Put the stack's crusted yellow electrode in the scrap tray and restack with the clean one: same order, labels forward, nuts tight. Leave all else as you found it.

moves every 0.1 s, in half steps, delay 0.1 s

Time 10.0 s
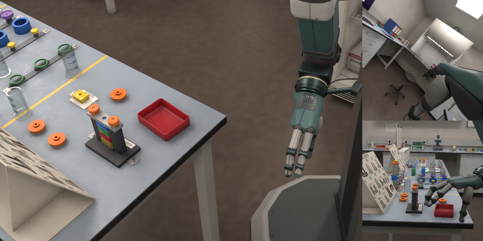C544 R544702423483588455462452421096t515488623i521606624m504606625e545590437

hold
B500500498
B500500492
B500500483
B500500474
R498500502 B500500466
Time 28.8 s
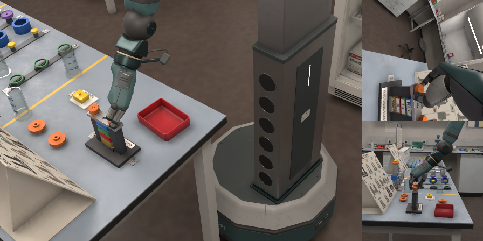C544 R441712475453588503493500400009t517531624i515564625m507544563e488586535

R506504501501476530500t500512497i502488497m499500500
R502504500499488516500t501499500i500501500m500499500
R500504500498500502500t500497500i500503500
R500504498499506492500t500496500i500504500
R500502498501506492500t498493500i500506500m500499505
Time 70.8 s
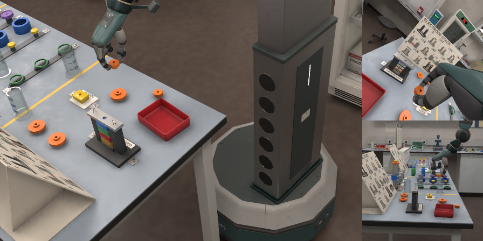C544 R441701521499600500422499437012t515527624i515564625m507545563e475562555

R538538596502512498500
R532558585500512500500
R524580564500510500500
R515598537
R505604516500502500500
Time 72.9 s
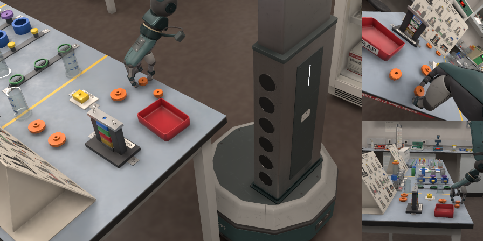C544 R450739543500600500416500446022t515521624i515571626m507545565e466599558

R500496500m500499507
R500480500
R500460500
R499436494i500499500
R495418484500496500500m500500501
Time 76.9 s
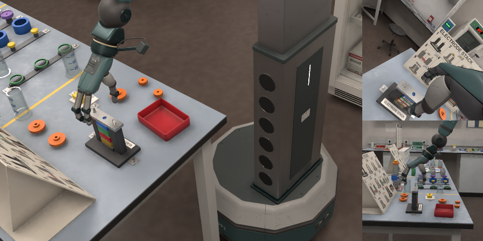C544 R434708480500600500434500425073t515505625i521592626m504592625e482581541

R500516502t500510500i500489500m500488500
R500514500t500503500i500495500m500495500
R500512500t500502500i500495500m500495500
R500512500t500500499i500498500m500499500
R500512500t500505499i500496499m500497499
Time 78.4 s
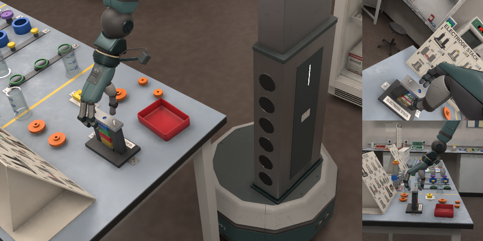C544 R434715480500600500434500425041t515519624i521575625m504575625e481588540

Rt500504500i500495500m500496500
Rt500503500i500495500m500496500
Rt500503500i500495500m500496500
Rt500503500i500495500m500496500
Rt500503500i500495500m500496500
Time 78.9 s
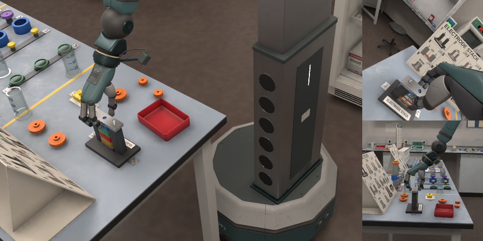C544 R434715480500600500434500425028t515524624i521567625m504568625e481588540

Rt500499500i500499500m500496500
Rm500496500
Rt500502500i500497499m500501500
Rt500507499i500495499m500500499
Rt501511498i500493498m500499499
Rt501511498i500492498m500497499
hold
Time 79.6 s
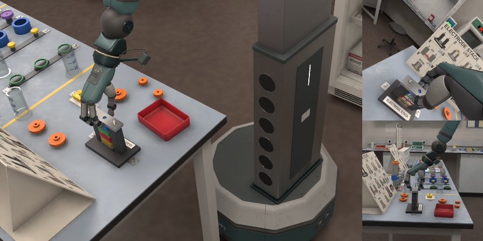C544 R434715480500600500434500425024t515526624i522564625m504565625e481588540

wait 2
R502482500
R502462500
R500450500
R502450504
R506460519
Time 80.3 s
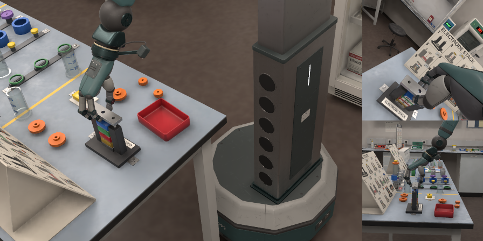C544 R434707480500600500434500425024t515526624i522564626m504565625e482580541

R513472533500502500500
R520484546500504500500
R523490556500504500500
R529494575502506498500
R536496594502508498500
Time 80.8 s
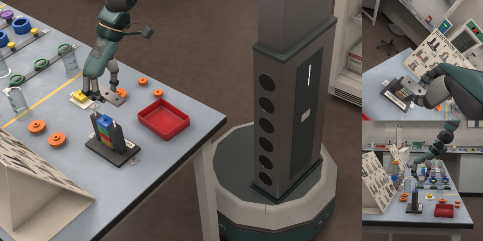C544 R438702491499600500432499426024t515526624i522564626m504565625e482569544

R541498604500508500500
R543500606500508500500
R543506606500510500500
R541516604500512498500
R537532600502512498500
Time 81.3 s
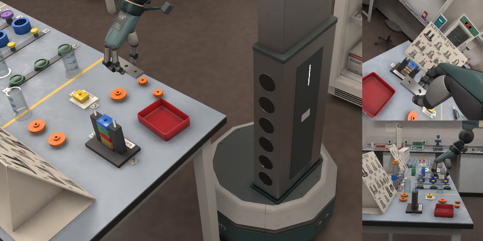C544 R449702519499600499426499433024t515526624i522564626m504565625e478563551

R534550589502510500500
R526574567502508500500
R514594541500506500500
R504600518
R501594508
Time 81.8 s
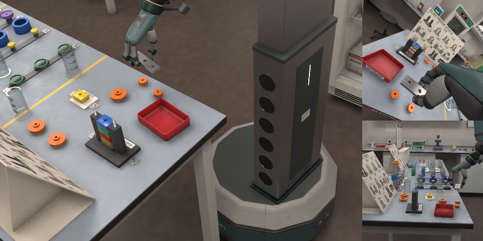C544 R456720536500600500421500439024t515526624i522564626m504565625e471583552

R500574502
R500552502500500500500
R500532500
R500518500
R500506500
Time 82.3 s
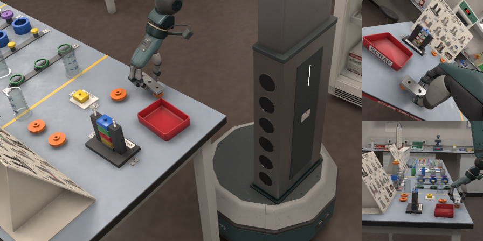C544 R456736536500600500421500439024t515526624i522564626m504565625e470596552

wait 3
Rt500505499i499496499m500499500
Rt500499500i500499500m500499500
Rt500498500i500502500m500502500
Rt500496500i500504500m500504500
Rt500494500i500509500m500507500
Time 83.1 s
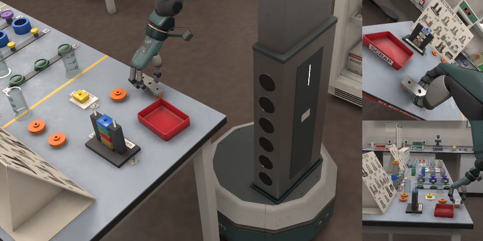C544 R456736536500600500421500439029t515523625i521566626m504567625e470596552

Rt500496500
Rt500499500i500504500
hold
R500490500t500498500i500503500m500504500
R500472500
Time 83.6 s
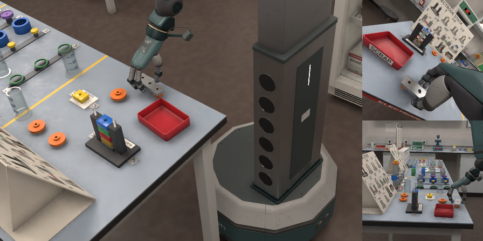C544 R456736536500600500421500439039t515520625i521574626m504574625e470595552

R500448498
R499428494
R495418488500498500500
R490416477500496500500
R486422461500494500500
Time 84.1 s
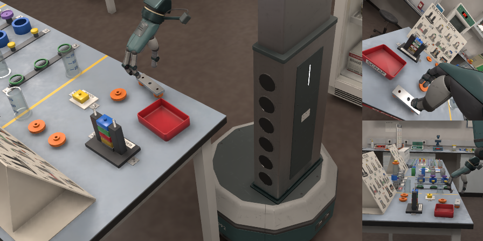C544 R455717534499600500422499438044t515518624i521576626m504576625e472577552

R479430444500492498500
R470442427500490498500
R464456412500490500500
R463474402500490500500
R461488396500490500500
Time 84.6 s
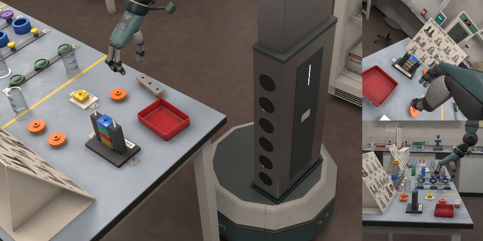C544 R448704516500600500427500432044t515518624i521576626m504576625e478565550

R459494394500490500500
R459498396500492500500
R463500402498492500500
R466502411498494502500
R472510429498494502500
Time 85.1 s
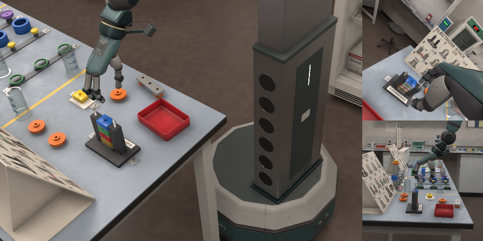C544 R437704489500600501433501426044t515518624i521576626m504576625e481572544

R482526452
R492540475
R499548492
R500556498
R500566500
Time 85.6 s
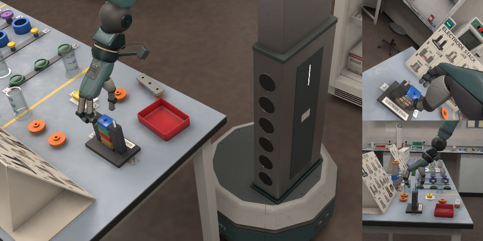C544 R434713480500600500434500425044t515518624i521576626m504576625e482585540

R500566502500500500500
R502556502
R502538500
R500522500
R500512502
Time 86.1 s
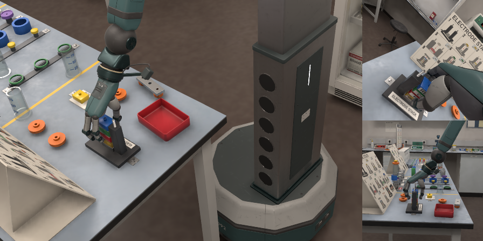C544 R434727480500600500434500425044t515518624i521576626m504576625e482601540

hold
hold
hold
Rt500506500i500494500m500495500
hold
Rt500506500i500493500m500495500
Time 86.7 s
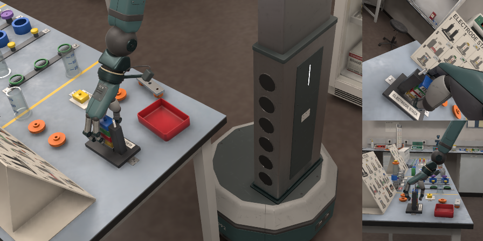C544 R434728480500600500434500425036t515522625i521572626m504573625e482601541

Rt500505500i500493500m500495500
Rt500504500i500493500m500495500
Rt500501500i500496500m500495500
R500500500t500499500i500499499m500495500
Rt501506499i499495499m500500499
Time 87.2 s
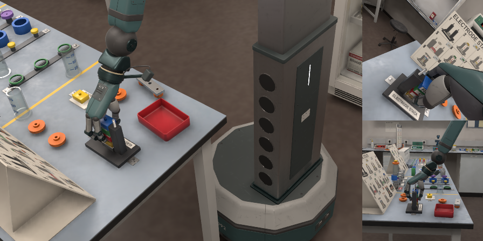C544 R434728480500600500434500425028t515524625i522566626m504566626e482601541

Rt501513497i499491498m500499499
Rt502518495i499488496m500497498
Rt501518495i500488496
Rm500495499
Ri499487497
